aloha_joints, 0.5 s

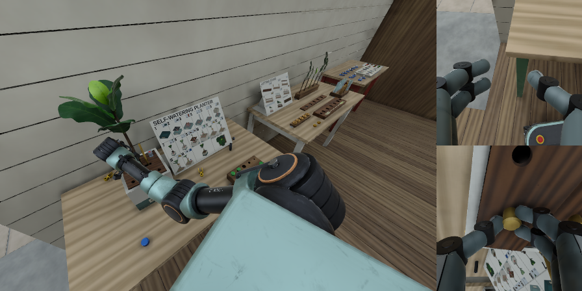R joints 42 -8 62 -26 -99 -2, 642 -247 999, 10 -33 -94, 99 5 9, 10, tips 0 -14 145, 12 14 146, -12 13 146. L joints -57 10 137 1 -29 88, 308 243 955, 77 -6 -63, -17 -98 -11, 42, tips 0 30 146, 12 -29 147, -12 -29 146. Torso joints 833. Base. Head -56 43. Camera 98 -68 1601, 41 -60 -69, -83 -56 0
[-0.992, 0.182, 2.395, 0.013, -0.507, 1.541, 0.33, 0.000, 0.030, 0.146, 0.012, -0.029, 0.147, -0.012, -0.029, 0.146, 0.737, -0.136, 1.088, -0.447, -1.735, -0.039, 0.08, 0.000, -0.014, 0.145, 0.012, 0.014, 0.146, -0.012, 0.013, 0.146, 0.833, 0.000, 0.000, 0.000, -0.971, 0.758]

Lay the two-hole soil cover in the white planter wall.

[-0.993, 0.182, 2.395, 0.013, -0.506, 1.541, 0.33, 0.000, 0.030, 0.146, 0.012, -0.030, 0.147, -0.012, -0.029, 0.146, 0.767, -0.136, 1.012, -0.453, -1.730, -0.032, 0.00, 0.000, 0.007, 0.136, 0.012, -0.004, 0.138, -0.012, -0.005, 0.137, 0.833, 0.000, 0.000, 0.000, -0.970, 0.758]
